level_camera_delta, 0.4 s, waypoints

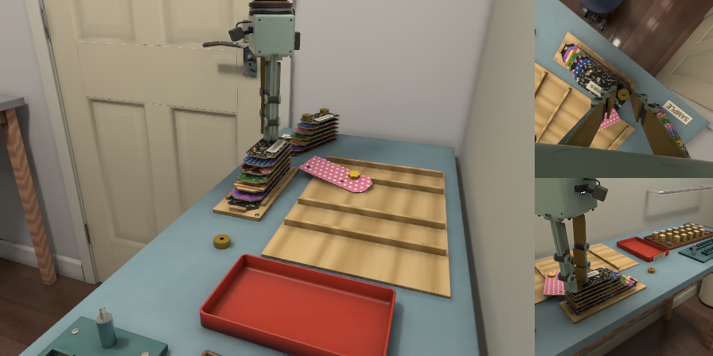R 7 273 902, 0 100 0, -15 0 99, 37. Camera 1302, 0 41 91, 100 -1 0

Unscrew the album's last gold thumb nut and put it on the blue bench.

R499499501500577500501
